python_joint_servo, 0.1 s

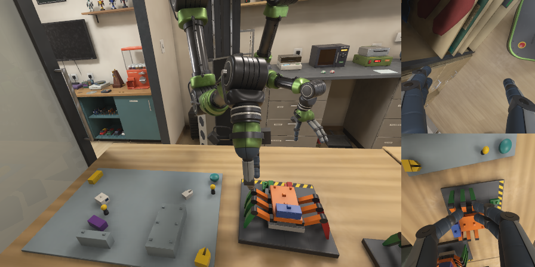R joints 11 14 110 -13 -88 -152, 566 -320 988, 3 12 -99, -76 65 6, 17, tips 0 -17 145, 12 17 146, -12 17 147. L joints 0 -25 117 0 -107 0, 330 221 798, 42 0 -91, -91 0 -42, 126, tips 0 75 145, 12 -74 147, -12 -74 147. Torso joints 672. Base. Camera 841 -559 1312, -80 35 -48, 44 89 -8
right.servo_j([0.188, 0.237, 1.913, -0.220, -1.536, -2.644])
right.gripper.move(0.017)
right.move_thumb(0.000, -0.017, 0.145)
right.move_index(0.012, 0.017, 0.146)
right.move_middle(-0.012, 0.017, 0.147)
left.servo_j([0.002, -0.436, 2.037, 0.001, -1.866, 0.000])
left.gripper.move(0.126)
left.move_thumb(0.000, 0.075, 0.145)
left.move_index(0.012, -0.074, 0.147)
left.move_middle(-0.012, -0.074, 0.147)
torso.move(0.672)
base.move(0.000, 0.000, 0.000)

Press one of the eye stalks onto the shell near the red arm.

right.servo_j([0.268, 0.080, 2.092, -0.257, -1.583, -2.726])
right.gripper.move(0.018)
right.move_thumb(0.000, -0.018, 0.146)
right.move_index(0.012, 0.018, 0.147)
left.servo_j([0.001, -0.435, 2.036, 0.001, -1.866, 0.001])
